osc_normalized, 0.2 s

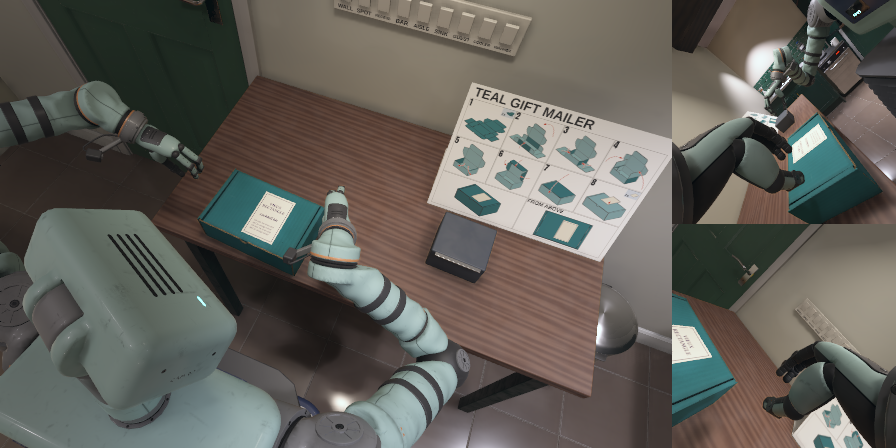R 498 -72 970, 40 12 -91, 87 26 42, 31, tips 12 18 104, 18 61 106, 4 61 105. L 463 242 980, 4 -34 -94, -10 93 -35, 26, tips 13 -20 105, 18 -59 105, 3 -59 105. Base. Camera 91 -223 1686, 46 17 -87, 38 -93 2

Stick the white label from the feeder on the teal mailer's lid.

done
